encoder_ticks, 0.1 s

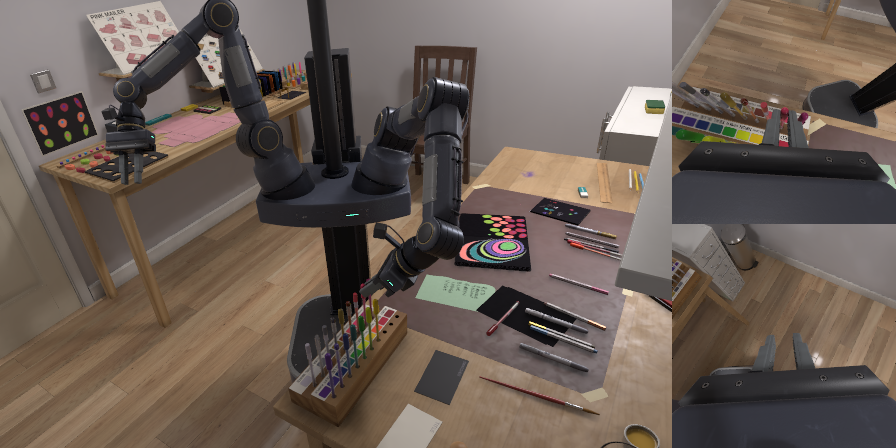R joints 46 -13 -12 113 27 48 -79, 313 -480 347, 60 2 -80, 3 -100 0, 24. L joints 6 58 -1 67 22 73 -124, 544 110 155, -24 -66 -71, -94 35 0, 10. Torso joints 538. Base. Camera 1366 161 820, -85 -11 -51, -7 99 -10
2570,1901,1917,3336,2357,2590,1146,24,2116,2709,2038,2816,2296,2882,634,10,538,0,0,2048

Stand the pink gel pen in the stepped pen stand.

2570,1901,1917,3336,2357,2590,1146,24,2113,2712,2037,2823,2293,2866,633,0,538,0,0,2048
